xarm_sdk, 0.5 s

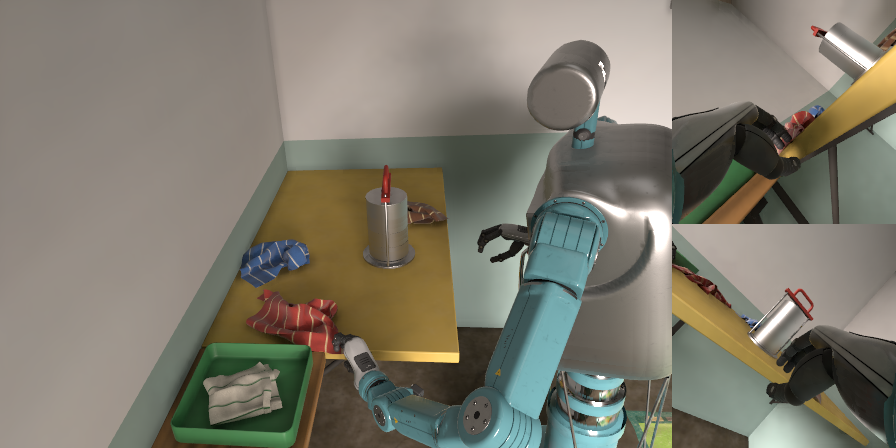R 301 -232 25, 66 10 -75, 74 11 67, 29, tips 15 25 124, 21 69 125, 4 69 125. L 503 249 -5, 67 -42 -61, -49 37 -79, 25, tips 15 -28 124, 21 -69 126, 4 -68 125. Base. Camera 24 1076 865, 43 -76 -48, -89 -46 -8
right.set_servo_cartesian([301.5, -232.2, 25.4, 138.2, 0.1, 98.3])
right.set_gripper_position(259)
right.move_thumb(15.2, 24.6, 124.0)
right.move_index(21.0, 69.0, 124.9)
right.move_middle(4.2, 68.6, 124.9)
left.set_servo_cartesian([503.2, 248.7, -5.3, -127.9, 2.1, -123.7])
left.set_gripper_position(225)
left.move_thumb(15.2, -27.8, 124.2)
left.move_index(21.2, -68.7, 125.6)
left.move_middle(3.9, -67.9, 125.4)
base.move(0.0, 0.0, 0.0)

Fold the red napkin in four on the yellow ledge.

right.set_servo_cartesian([301.6, -232.1, 25.4, 138.1, 0.1, 98.3])
right.set_gripper_position(261)
right.move_thumb(15.4, 24.3, 124.0)
right.move_index(21.0, 69.1, 124.8)
left.set_servo_cartesian([507.4, 246.3, 2.8, -128.1, 2.2, -123.7])
left.set_gripper_position(73)
left.move_thumb(15.3, -36.0, 124.8)
left.move_index(21.3, -57.8, 125.8)
left.move_middle(3.9, -57.3, 125.8)
base.move(0.0, -0.1, 0.0)
